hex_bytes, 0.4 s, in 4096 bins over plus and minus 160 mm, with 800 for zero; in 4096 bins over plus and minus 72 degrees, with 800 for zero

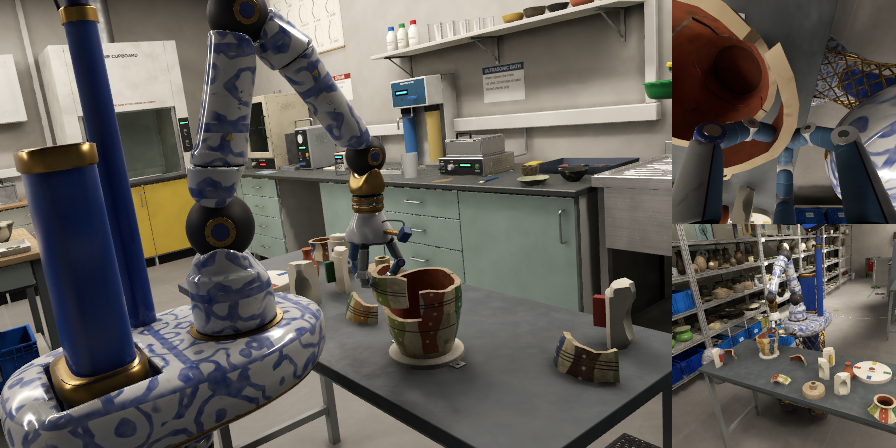R 26 340 1038, -7 100 1, -98 -7 -20, 6, tips 0 -17 132, 5 6 130, -6 5 131. Base. Camera 499, -3 20 98, 99 13 0

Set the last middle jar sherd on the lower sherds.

8047EA85D800800800FFF800800800800800800800800800800800800
